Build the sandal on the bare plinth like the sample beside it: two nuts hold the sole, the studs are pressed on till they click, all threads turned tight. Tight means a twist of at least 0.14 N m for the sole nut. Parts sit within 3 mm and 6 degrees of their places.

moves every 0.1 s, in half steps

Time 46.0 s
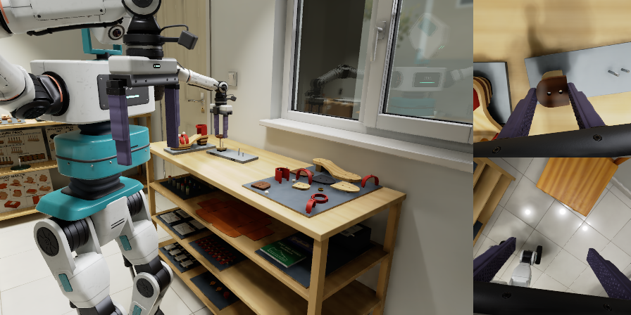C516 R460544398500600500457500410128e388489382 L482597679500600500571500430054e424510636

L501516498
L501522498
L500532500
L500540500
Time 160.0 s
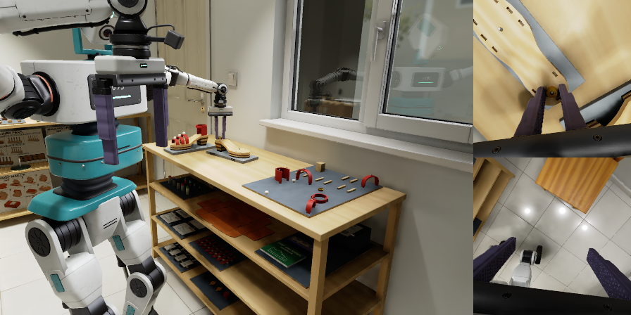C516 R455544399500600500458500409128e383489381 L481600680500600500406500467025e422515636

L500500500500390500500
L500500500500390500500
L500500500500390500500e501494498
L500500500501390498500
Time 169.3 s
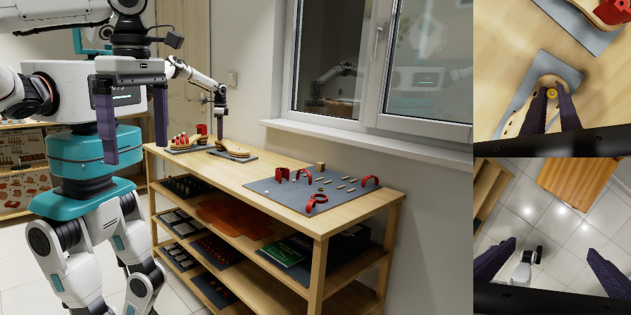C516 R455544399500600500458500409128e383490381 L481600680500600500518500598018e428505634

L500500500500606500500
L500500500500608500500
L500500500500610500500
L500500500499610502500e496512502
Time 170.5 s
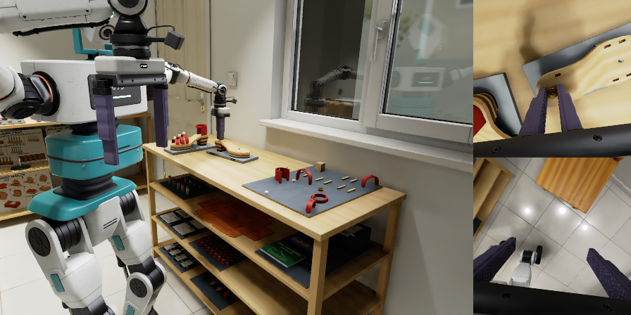C516 R455544399500600500458500409128e383490381 L481600680500600500545500411018e424512636

L498500499500608500500
L497500500502608501500
L497500500502610501500e493512502
L497500500502610501500
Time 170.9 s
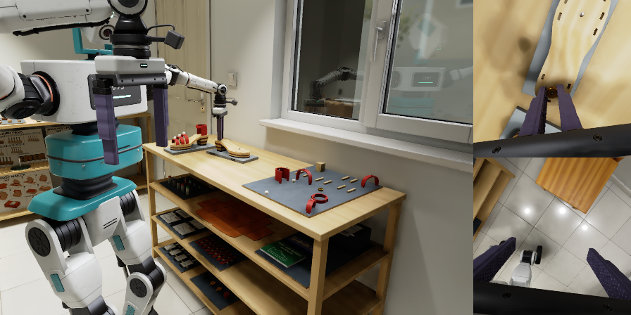C516 R455544399500600500458500409128e383489381 L481600680500600500465500406018e423514636

L497500500500610500500
L499500502500610500500
L499500502502610501500
L499500502502610501500e494512501
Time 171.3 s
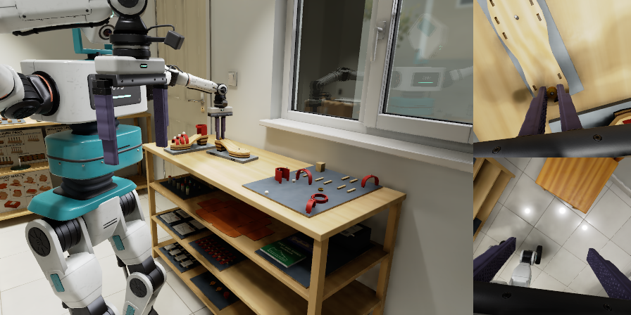C516 R455544399500600500458500409128e383489381 L481600680500600500407500462018e422515636

L499500502500610500500
L499500502500608500500
L499500502500608500500
L499500502500602500500
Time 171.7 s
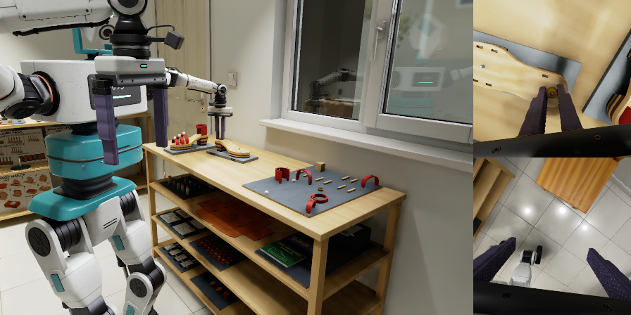C516 R455544399500600500458500409128e383489381 L481600680500600500409500542018e422517636

L499500502500564500500
L499500502500524500500
hold
hold
L500500503500498500510
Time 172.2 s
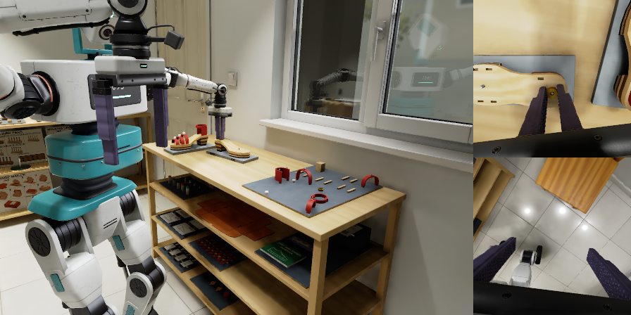C516 R455544399500600500458500409128e383489381 L481600680500600500419500559018e422517636

L500500503500498500508
hold
hold
L502500497500492500500
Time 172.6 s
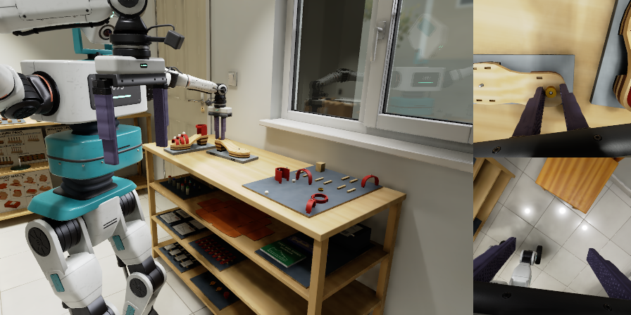C516 R455544399500600500458500409128e383489381 L481600680500600500419500558028e422517636

L501500498500454500500e496504499
L500500500500414500500
L498500499500394500500
L500500500500390500500
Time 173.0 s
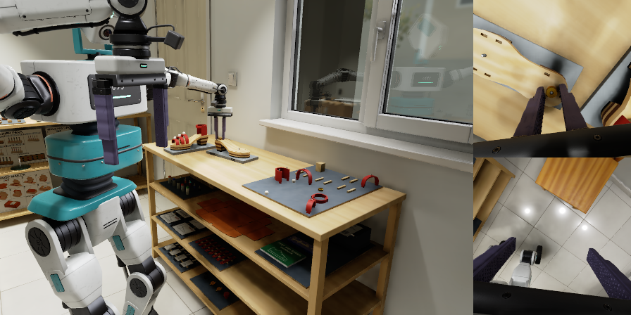C516 R455544399500600500458500409128e383490381 L481600680500600500402500518026e422516636

L500500500500390500500e498498499
L500500500500390500500
L500500500500390500500
L500500500500390500500
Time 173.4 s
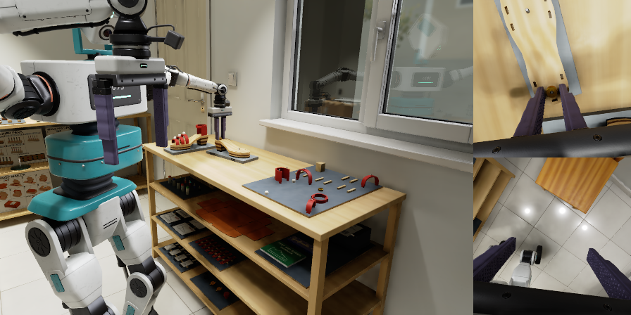C516 R455544399500600500458500409128e383490381 L481600680500600500427500432026e423515636

L501500498500390500500e501494498
L503500500501390498500
L502500501501390498500
L499498502500390500500e501494498
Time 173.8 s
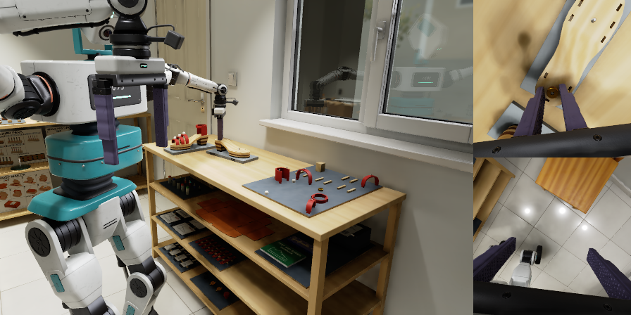C516 R455544399500600500458500409128e383490381 L481600680500600500501500400026e423513636

L500500500500392500500
L500500500500392500500
L500500500500390500500
L500500500500390500500e500494497
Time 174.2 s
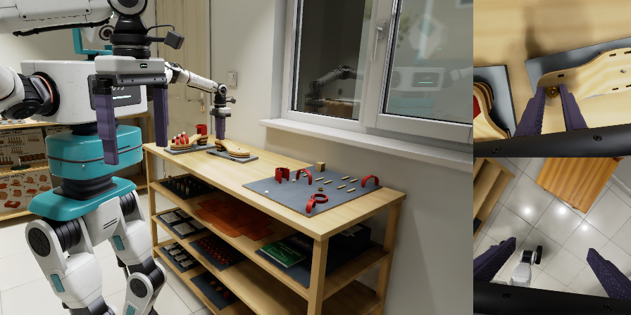C516 R455544399500600500458500409128e383490381 L481600680500600500567500426026e424511636

L500500500500390500500
L500500500500390500500
L500500500500390500500
L501500498501390498500e498492499
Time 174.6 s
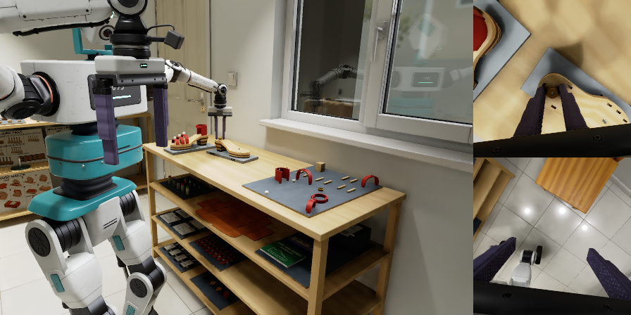C516 R455544399500600500458500409128e383490381 L481600680500600500600500499026e426509635

L501500498500390500500
L500500500500392500500
L500500500500392500500
L500500500500390500500
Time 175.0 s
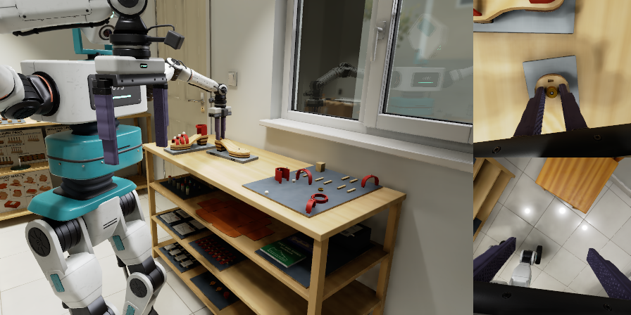C516 R455544399500600500458500409128e383490381 L481600680500600500561500580026e427507635

L500500500500390500500e504494498
L500500500500398500494
L500500500500436500500
L500500500500478500500
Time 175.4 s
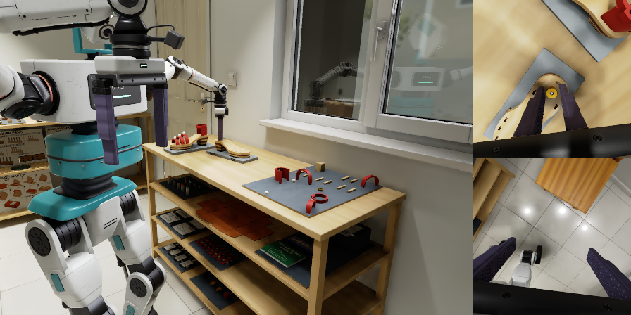C516 R455544399500600500458500409128e383489381 L481600680500600500499500600026e428506634

L500500500498498499494
hold
L499500502500500500500
L499500502500508500500
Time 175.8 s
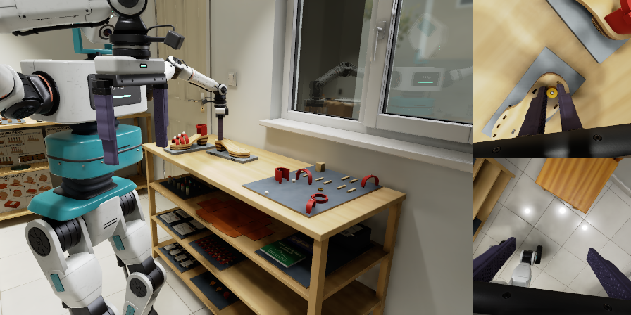C516 R455544399500600500458500409128e383489381 L481600680500600500495500600019e428506634

L499500502500548500494
L500500500502590501500
L499500502502608501500
L499500502500612500500e489516504
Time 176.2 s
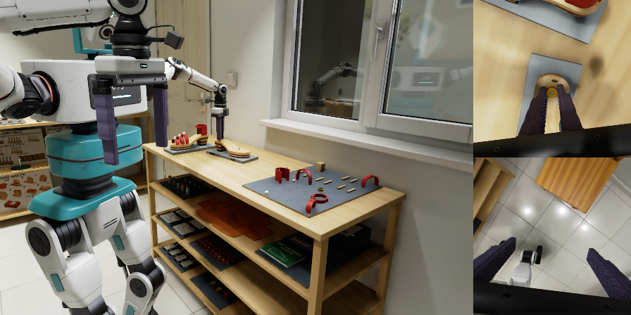C516 R455544399500600500458500409128e383489381 L481600680500600500549500587018e427507635

L499500502500614500500
L499500502500614500500
L499500502500614500500
L499500502500614500500
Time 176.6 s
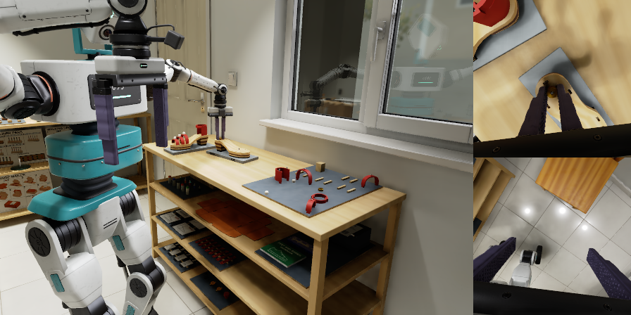C516 R455544399500600500458500409128e383490381 L481600680500600500595500531018e426509635

L499500502500614500500e490514503
L499500502500612500500
L500500500500612500500
L499500502500614500500
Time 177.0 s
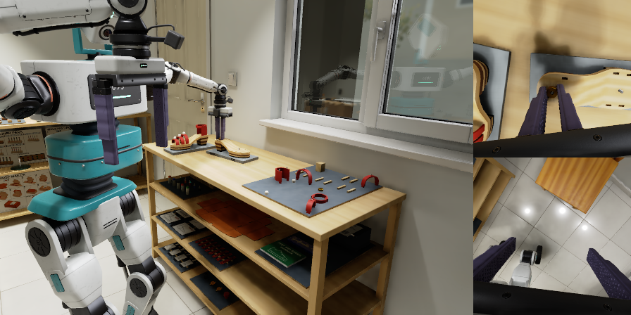C516 R455544399500600500458500409128e383490381 L481600680500600500580500439018e424511636

L500500500500614500500e496510502
L500500500500614500500
L500500500500614500500
L500500500500614500500e492512501
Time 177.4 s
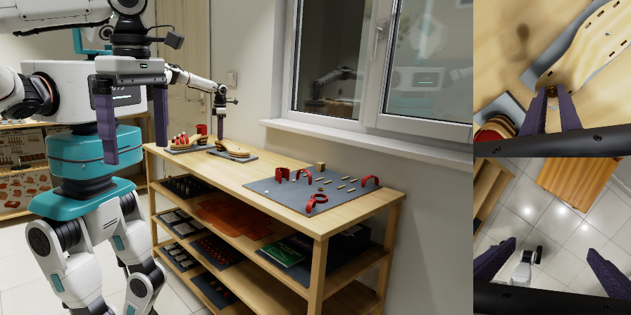C516 R455544399500600500458500409128e383490381 L481600680500600500517500401019e424513636

L500500500500612500500
L500500500500612500500
L500500500500614500500
L500500500500614500500
